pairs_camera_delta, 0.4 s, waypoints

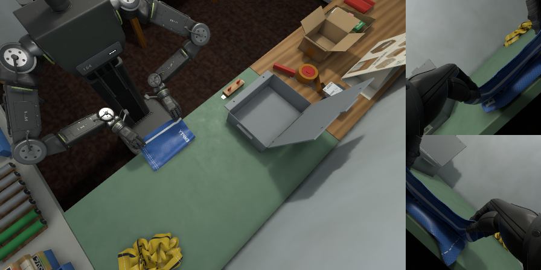R -287 42 920, 45 61 65, 65 27 -71, 0, tips 12 33 106, 18 44 106, 4 42 108, -11 38 103, -23 40 92. L -141 -81 966, 30 73 62, -44 -47 77, 0, tips 12 -32 106, 16 -42 105, 3 -42 106, -11 -38 102, -23 -40 92. Base. Camera 951, -1 -35 -94

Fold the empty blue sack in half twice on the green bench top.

R: position x=+0 y=-16 z=-50 rotation rx=+10.9 ry=-14.3 rz=+4.9 thumb thumb_x=+2 thumb_y=+20 thumb_z=-7 index index_x=+0 index_y=-10 index_z=-4 middle middle_x=+0 middle_y=-8 middle_z=-4 ring ring_x=+0 ring_y=+1 ring_z=+0 little little_x=+0 little_y=+0 little_z=+0 | L: position x=+3 y=-17 z=-50 rotation rx=+15.3 ry=-9.3 rz=+3.2 thumb thumb_x=+2 thumb_y=-18 thumb_z=-6 index index_x=+0 index_y=+10 index_z=-4 middle middle_x=+1 middle_y=+5 middle_z=-2 ring ring_x=+0 ring_y=+0 ring_z=+0 little little_x=+0 little_y=-1 little_z=+0 | base forward=+0 left=+0 turn_left=+0.0
